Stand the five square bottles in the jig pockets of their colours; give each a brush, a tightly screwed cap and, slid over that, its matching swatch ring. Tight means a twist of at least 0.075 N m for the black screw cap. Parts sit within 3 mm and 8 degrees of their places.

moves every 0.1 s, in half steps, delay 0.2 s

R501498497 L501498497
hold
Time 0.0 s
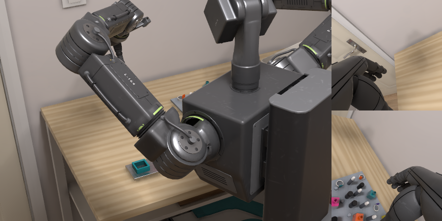C531 R549684661500600500425500566081t513490603i518589604m503590605r489590602l476588586e629636605 L454676612500600500575500434081t513510603i518411604m503410605r489410602l476412586e452623523

Ri501500500r500491501l500498501
Rm501500500r500464495l502480506
Ri502500500m502500500r502446473l505455497
Rr502455456l506448474
Rl504465460
hold
Rl500499486
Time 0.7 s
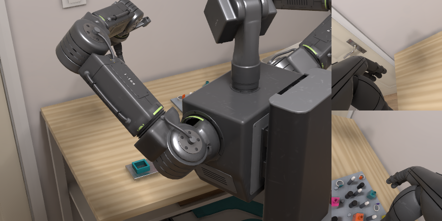C531 R549684661500600500425500566081t513490603i519589604m505590605r491537579l480545584e629636605 L454676612500600500575500434081t513510603i518411604m503410605r489410602l476412586e452623523

Rr500500498l501500498
Rr500500498l501500498 B498498502
B492491508
Rr500500498 B484482516
Rl500500499 B476473523
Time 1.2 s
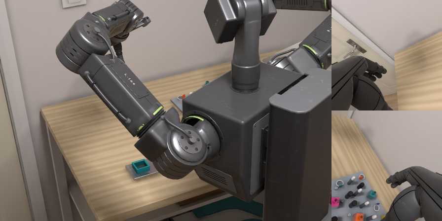C531 R549684661500600500425500566081t513489603i520589604m505590605r491533559l482532552e630636605 L454676612500600500575500434081t513510603i518411604m503410605r489410602l476412586e452623523

B470466530
Rr500500499 B465459536
B460454540
Rr500501499 B457450543
B456448545
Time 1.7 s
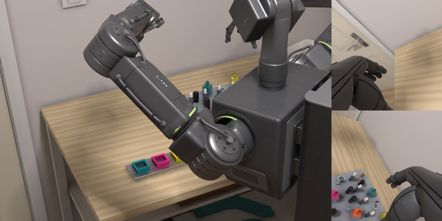C531 R555684663500600500419500559081t513489603i520589604m505590605r491533557l482532550e641636614 L465675605500600500581500441081t513510603i518411604m503410605r489410602l476412586e471623516

B457448545
B458450543
B461454540
B465460535
B470466530
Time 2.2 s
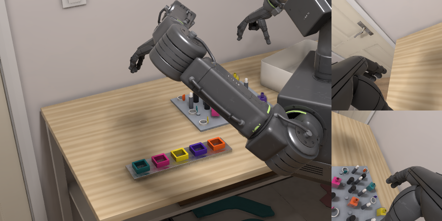C531 R566684668500600500411500545081t513489603i520589604m505590605r492534556l482532550e658636634 L486675598500600500589500455081t513510603i518411604m503410605r489410602l476412586e506623511

B477474523
B484482516
B492491508
hold
hold
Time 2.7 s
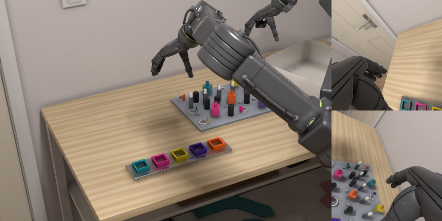C531 R573684673500600500407500536081t513489603i520589604m505590605r492534556l482532550e666636648 L500675594500600500593500464081t513510603i518411604m503410605r489410602l476412586e528623509

hold
hold
hold
hold
hold
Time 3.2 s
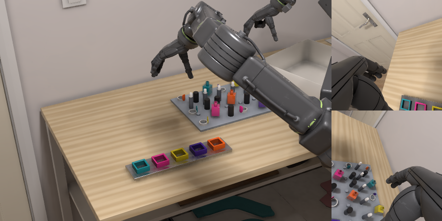C531 R572684672500600500407500536081t513489603i520589604m505590605r492534556l482532550e667636648 L499676594500600500593500464081t513510603i518411604m503410605r489410602l476412586e529623509

hold
R501496497 L501496497
R502486496e498490501 L503486498e499488503
R503472498e498476501 L503472498e499476503
R502464496e498466501 L502466496e499466503
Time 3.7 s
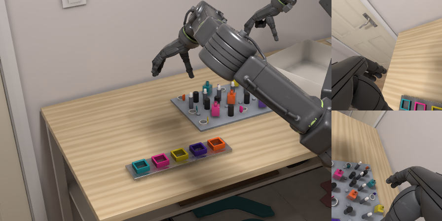C531 R572684673500600500407500536081t513489603i520589604m505590605r492534556l482532550e667636649 L500676594500600500593500464081t513510603i518411604m503410605r489410602l476412586e529623509

R501470497e498470501 L501472497e499472503
L501484497
L501492497
hold
hold
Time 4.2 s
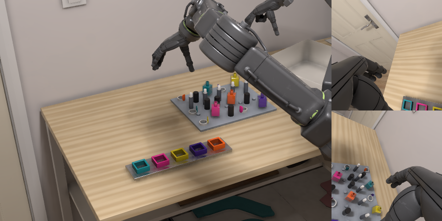C531 R572679673500600500407500536081t513489603i520589604m505590605r492534556l482532550e667631648 L500671594500600500593500464081t513510603i518411604m503410605r489410602l476412586e529618510

hold
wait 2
R500502504499502503500
R499512522494508506500e499530517
R493530546490514511500e497564534
R482552567485520514500e487602552
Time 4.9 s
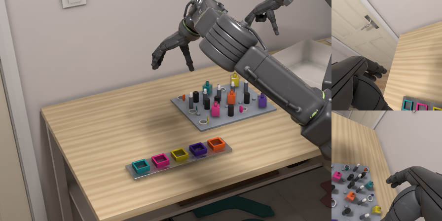C531 R572679673500600500407500536081t513489603i520589604m505590605r492534556l482532550e667631648 L500670594500600500593500464081t513510603i518411604m503410605r489410602l476412586e529618509

R461580578481522514500e468626564
R431604575478522511500e436638572
R398618560483518503500e399632573
R368618540491512496500e365614566
R348600520503506489500e343586553 Le499502503
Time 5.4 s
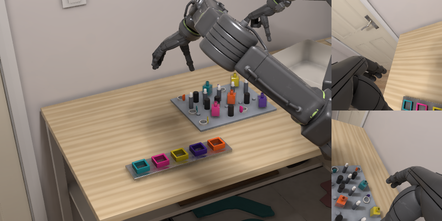C531 R567691685491599489412497547081t513489603i520589604m505590605r492534556l482532550e664650658 L500670594500600500593500464081t513510603i518411604m503410605r489410602l476412586e529618510

R344574506513502487500e339554539
R356538498525500487500e346520523
R380512498528498488500e369496512
R415496498525498492500e403486505
R451492500518500496500
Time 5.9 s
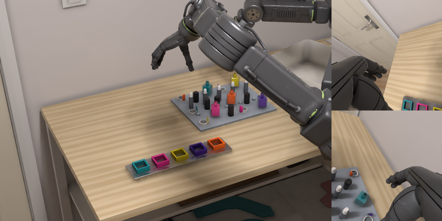C531 R539710691496599488414502552081t513489603i520589604m505590605r492534556l482532550e635667669 L500670594500600500593500464081t513510603i518411604m503410605r489410602l476412586e529618509

R478492499511500498500
hold
hold
hold
hold
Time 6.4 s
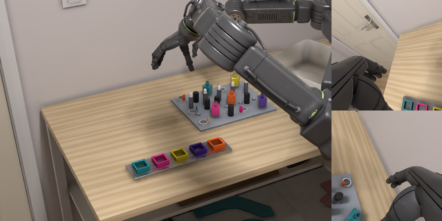C531 R528710692500600500414500551081t513489603i520589604m505590605r492534556l482532550e623665669 L500670594500600500593500464081t513510603i518411604m503410605r489410602l476412586e529618509

hold
hold
R501496495
hold
hold
R502496496
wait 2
R501500497t500503501i500495501m500497500 L504498479500498500500
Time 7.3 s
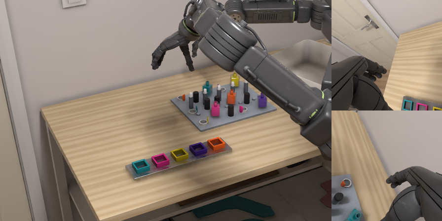C531 R528710692500600500414500551081t513489603i520589604m505590605r492534556l482532550e623665669 L500670594500600500593500464081t513510603i518411604m503410605r489410602l476412586e529618509

R501506497t500508501i500489501m500492500 L505496457500494500500
R501512497t500512501i500486501m500488500 L505488424500488500500e506480440
R502518496t500512500i500488500m500488500 L508478397500484500500e522462421
R502526496t500511500i500489500m500488500 L508464378500480500500e533456405
R503532498t500512500i500490500m500488500 L510454370500480500500e538458397
R503540498t500507500i500496500m500489500 L510446370500478500500e550458397
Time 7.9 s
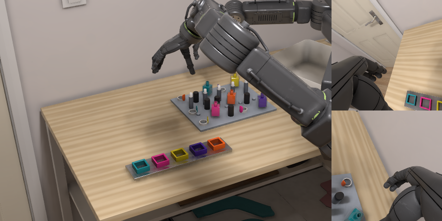C531 R528711692500600500414500551064t513501605i520575606m505578605r492534556l482532550e623665669 L500669585500600500595500469081t513510603i518411604m503410605r489410602l476412586e530615501

R502544499t500506500i500496500m500495500 L510442370499480498500e553466398
R501544497t500504500m500497500 L510440370499478498500e551478399
R501540497t500510499i500494499m500496499r500500499l500501499 L510438370499480498500e545492398
R501536497t500501500i500499500m500499500r500500499l500501500 L510442370497478499500
R501532497t500507499i500496499m500496499 L510446370497480499500
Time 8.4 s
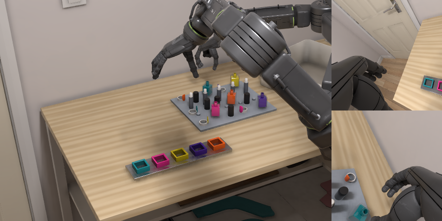C531 R528720692500600500414500551042t513512605i520566606m505566605r492534556l482532550e623667669 L501659559500600501599500483081t513510603i518411604m503410605r489410602l476412586e539607480

R502526499t500497500i500502500m500501500r500500501 L510458374497480499500e543516409
R502522499 L509468384500482500500e549514419
R502516499 L508480406500484500500e547508439
R502510499 L507488430e536504459
L505494457497492499500
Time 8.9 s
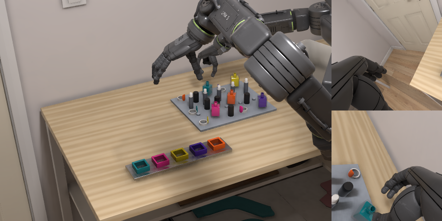C531 R528726692500600500414500551035t513516604i520564605m505564605r492534556l482533550e622669669 L503649534500600501600500497081t513510603i518411604m503410605r489410602l476412586e548609460

R502502499
hold
hold
hold
hold
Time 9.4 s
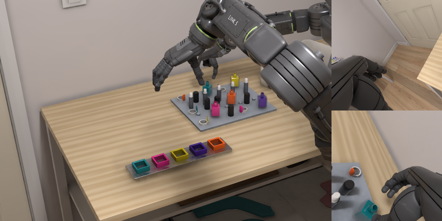C531 R528728692500600500414500551038t513514604i520565605m505564605r492534556l482533550e622670669 L503648526500600500600500502081t513510603i518411604m503410605r489410602l476412586e553609454

hold
hold
L502498496
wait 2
R502508499
R502520499
R502534499
R501542497
R501540497
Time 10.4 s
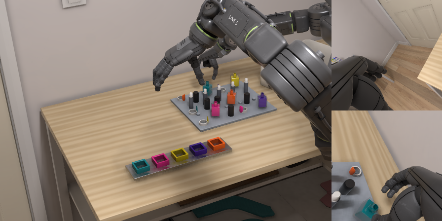C531 R528729692500600500414500551038t513514604i520565605m505564605r492534556l482533550e621670669 L503648525500600500600500502081t513510603i518411604m503410605r489410602l476412586e553609454

R502534496
R503524498
R502516499t500503500i500498500m500498500
R502510499t500505500i500496500m500496500
hold
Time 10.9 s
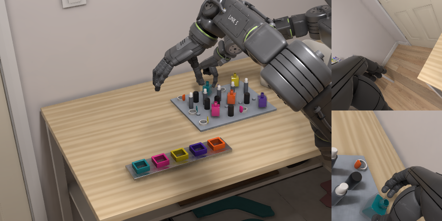C531 R528737692500600500414500551038t513514604i520565605m505564605r492534556l482533550e620672669 L503648525500600500600500502081t513510603i518411604m503410605r489410602l476412586e553609454

Rt500504500i500496500m500496500
Rt500503500i500496500m500496500
Rt500499500i500496500m500496500
Rt500501500i500501500m501500500r500500499
Rt500507499i500499500m500499500r500500498l500500499
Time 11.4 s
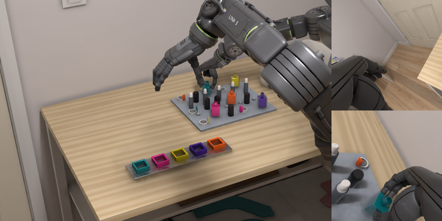C531 R528738692500600500414500551029t513518604i520560605m505560605r492534556l482533550e620673669 L503648525500600500600500502081t513510603i518411604m503410605r489410602l476412586e553609454

Rt501513498i500498500m500497499r500500497l500500498
Ri499495499m499496498
R502496499t501512498i499493499m500493498r500500498l501500498
R502478499r500500498l501500498
R501452497r500500498
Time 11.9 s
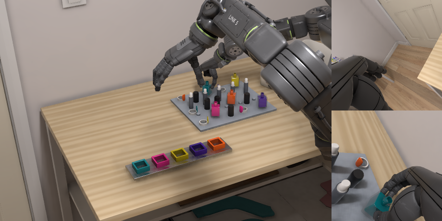C531 R528738692500600500414500551027t513520604i520560605m505560605r492534553l482533549e620673669 L503648525500600500600500502081t513510603i518411604m503410605r489410602l476412586e553609454

R499416494t501512497r500500498l500500498
R495392484500496500500
R479402450500488500500r500500498l500500498
R461430413500478500500e474480499
R446462383500472500500e460490496
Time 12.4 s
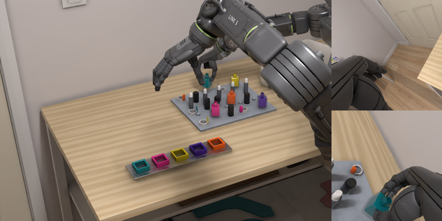C531 R528728692500600500414500551027t513520605i520559606m506559605r492534551l482533546e622670669 L503648525500600500600500502081t513510603i518411604m503410605r489410602l476412586e553609454

R438480371500468500500m499494498r500501498l500501498e445490494
R438490367500468500500
R440494366500466500500
R440496366500466500500
R439496364498466501500
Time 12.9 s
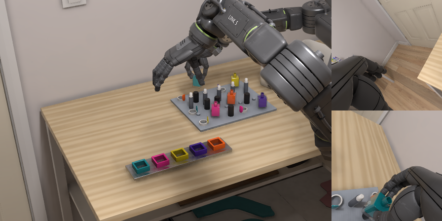C531 R517719671500600500406500535027t513520604i520559606m505559605r492534548l482534544e614667668 L503648525500600500600500502081t513510603i518411604m503410605r489410602l476412586e553609454

R437498365498468501500r500501499l500501500
R437496365498468501500e416500469
R437496365500466500500
R438496367500466500500
R438498367500466500500
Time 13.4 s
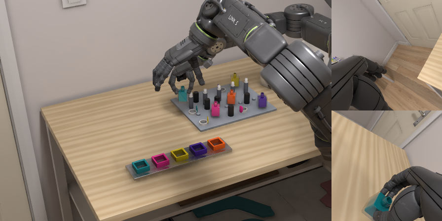C531 R504719644500600500401500512027t513520604i520559606m505559605r492535547l482535543e599669664 L503648525500600500600500502081t513510603i518411604m503410605r489410602l476412586e553609454

R438498367498468501500
R440498366499468503500e413502438
R440496366499468503500
R440496366499466503500
R438500367500466500500
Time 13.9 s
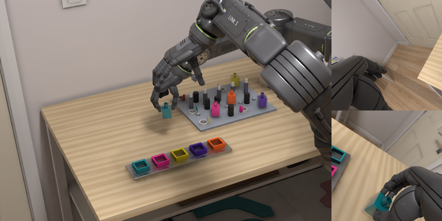C531 R491718618501600500401501489027t513520604i520559606m505559605r492535547l482535543e581669655 L503648525500600500600500502081t513510603i518411604m503410605r489410602l476412586e553610454

R438504367500466500500
R441512372500468500500
R452534394499474503500
R466554420499482503500e459532424
R482562455499490503500e477532451
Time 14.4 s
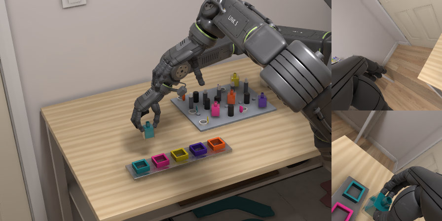C531 R477719591501600500406501466027t513520604i520559606m505559605r492535547l482535543e564671637 L503648525500600500600500502081t513510603i518411604m503410605r489410602l476412586e553609454

R493556481
R500538496
hold
hold
hold
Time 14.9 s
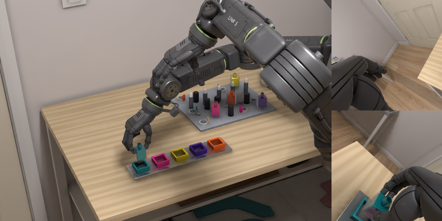C531 R472730581500600500409500458027t513520604i520559606m505559605r492535547l482535543e558676627 L503648525500600500600500502081t513510603i518411604m503410605r489410602l476412586e553609454

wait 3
R504498502
R503498505
hold
hold
R504498502
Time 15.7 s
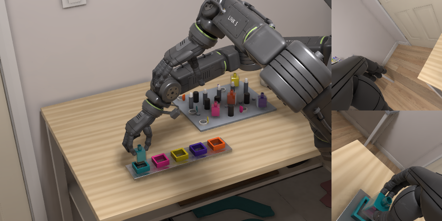C531 R472731581500600500409500458027t513520604i520559606m505559605r492535547l482535543e558677627 L503648525500600500600500502081t513510603i518411604m503410605r489410602l476412586e553609454

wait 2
R502504499500496500500
R502512499
R502518499500496500500
R502522499
R503522501
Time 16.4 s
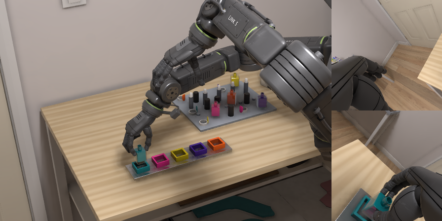C531 R472731581500600500410500457027t513520604i520559606m505559605r492535547l482535543e559678627 L503648525500600500600500502081t513510603i518411604m503410605r489410602l476412586e553609454

R503522501
R503522501
R503520501
R503514501t500512497r499501500
R504508500
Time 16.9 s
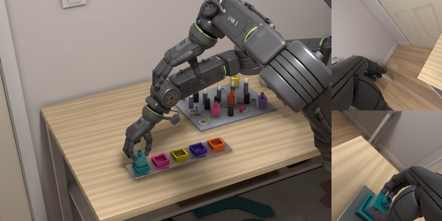C531 R472736581500600500410500457027t513520604i520559606m505559605r492535547l482535543e559680626 L503648525500600500600500502081t513510603i518411604m503410605r489410602l476412586e553609454

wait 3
R503500501t500509498i500495499m500496499
Rt500503500i500498500m500498500
Rt500499500i500501500m500501500
R503498501t500499500i500502500m500501500
R503492501t500498500i500502500m500502500
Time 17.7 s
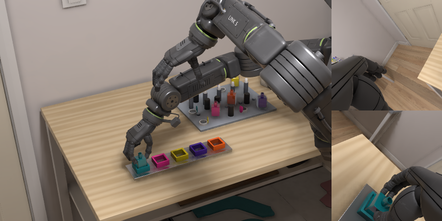C531 R472738581500600500410500457028t512519605i520559606m505559605r491536547l481535543e559681625 L503648525500600500600500502081t513510603i518411604m503410605r489410602l476412586e553609454

R503484501t500498500i500503500m500503500
R503466501t500496500i500504500m500504500
R506450506i500504500r500500501l500500501
R529444532500506500500r500500503l501498503e516464546
R553448564500514500500i500501500r500498505l500499503
R578462593500520500500r500499503l501498505
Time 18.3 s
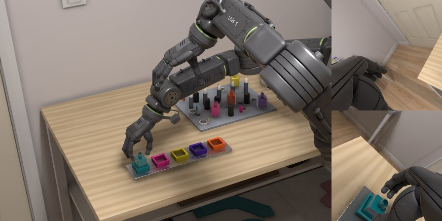C531 R472734581500600500410500457037t512515605i520564606m505564605r491536547l481535543e559679626 L503648525500600500600500502081t513510603i518411604m503410605r489410602l476412586e553609454

R590472609498522501500r501498504
R596484615499524498500
R597490617499526498500r500499503
R597492617499526498500l500500501e603486589
R597492617500526500500i500499500
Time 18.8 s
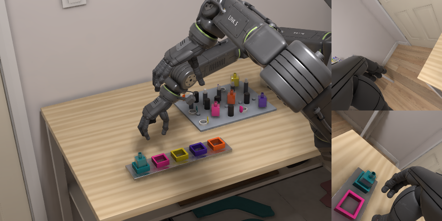C531 R486726598499600500405499468038t512514605i520565606m505564605r492534553l482533549e571674646 L503648525500600500600500502081t513510603i518411604m503410605r489410602l476412586e553609454

R597492617502526499500
R598494616501526497500r500500501
R597494617501526497500
R596494615499524498500
R596496615499524498500
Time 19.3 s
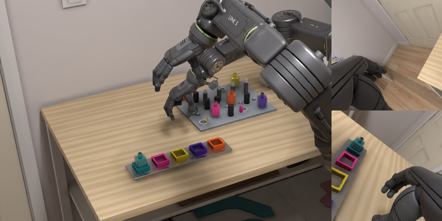C531 R505725621499600500401499486038t512514605i520564606m505564605r491533555l482533550e593672662 L503648525500600500600500502081t513510603i518411604m503410605r489410602l476412586e553609454

R596498615500524500500e617484527
R590504609502524499500
R584510599502522499500
R565516575501518497500
R546520552499512498500
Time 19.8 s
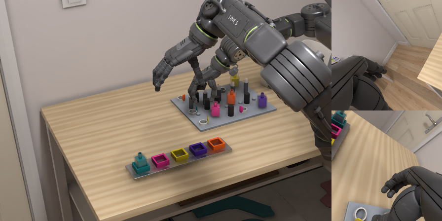C531 R524724644499600500400499503038t512514605i520564606m505564605r492533556l482533550e618670669 L503648525500600500600500502081t513510603i518411604m503410605r489410602l476412586e553609454

R524514528
R512508512500504500500
hold
hold
hold
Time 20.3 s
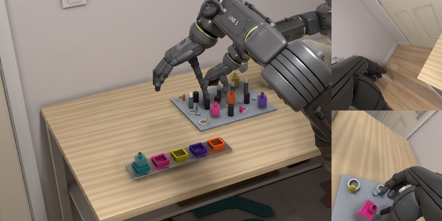C531 R533728655500600499401500511038t512514605i520564606m505564605r492533556l482533550e628669669 L503648525500600500600500502081t513510603i518411604m503410605r489410602l476412586e553609454

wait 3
R500500496
hold
hold
R501498497
hold
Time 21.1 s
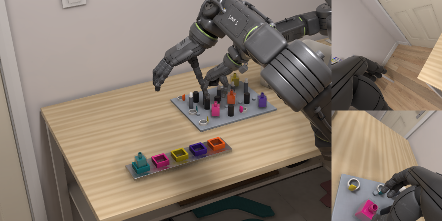C531 R533728654500600500401500512038t512514605i520564606m505564605r492533556l482533550e628669669 L503648525500600500600500502081t513510603i518411604m503410605r489410602l476412586e553609454

hold
R502508499500498500500
R502520499500496500500
R502534499
R502540499
R502540499
R502534499
R502524499
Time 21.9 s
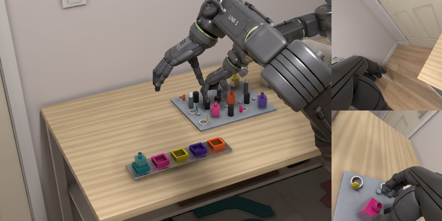C531 R533732654500600500400500510038t512514605i520564606m505564605r492533556l482533550e627671669 L503648525500600500600500502081t513510603i518411604m503410605r489410602l476412586e553609454

R502516499t501503500i500496500m500497500
R502510499t501505500i500494500m500495500
Ri500494500m500495500
Rt500505500i500494500m500495500
Rt500499500i500498500m500495500
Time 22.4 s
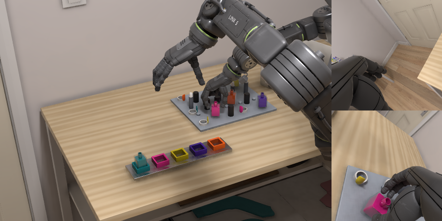C531 R533738654500600500400500510033t513516605i520561606m505562605r492533556l482533550e626672669 L503648525500600500600500502081t513510603i518411604m503410605r489410602l476412586e553609454

Rt500501500i500498500m500499500
Rt500506499i500496499m500498499r500500499
Rt501512497i499494498m500497498r500500498l500500498
Rt501514497i499493498m500495498r500500497l501500498
R501488497i499493498
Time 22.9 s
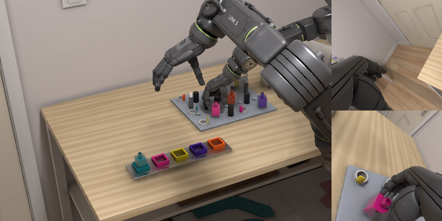C531 R533738654500600500400500510029t513517605i520558606m505559606r492533555l482533550e626672669 L503648525500600500600500502081t513510603i518411604m503410605r489410602l476412586e553609454

R501470497i499492498m500494498r500500498l501501498
R494446490500496500500r500500498
R483428473500492500500r500500498l500500498
R465426446500488500500
R447442417500482500500r500500498l500500498e435488497
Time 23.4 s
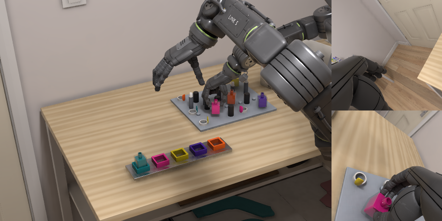C531 R533735654500600500400500510027t513519604i520558605m505558605r492533552l482534547e627671669 L503648525500600500600500502081t513510603i518411604m503410605r489410602l476412586e553609454

R433464398500478500500
R424480387500474500500
R422488383501474502500r500501498l500501498
R423490381501474502500
R425492380501474502500e388502463
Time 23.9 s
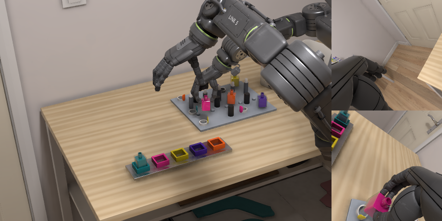C531 R522724639500600500400500497027t513519604i520557605m505558605r492533550l482534545e614670668 L503648525500600500600500502081t513510603i518411604m503410605r489410602l476412586e553609454

R423492381500472500500
R424492382500472500500
R422492383498474501500r500501499
R424494382499474503500
R424500382499474503500
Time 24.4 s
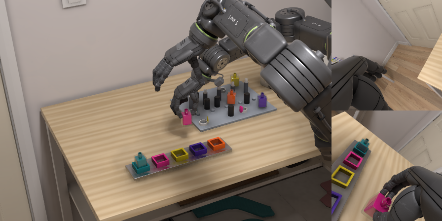C531 R506723616501600500402501479027t513519604i520557605m505558605r492534548l482535543e591671661 L503648525500600500600500502081t513510603i518411604m503410605r489410602l476412586e553609454

R428510389501474502500e409512420
R437524400500478500500e418514419
R453534426498484501500t502513497r499501500e443516437
R473540456
R490536483499496503500
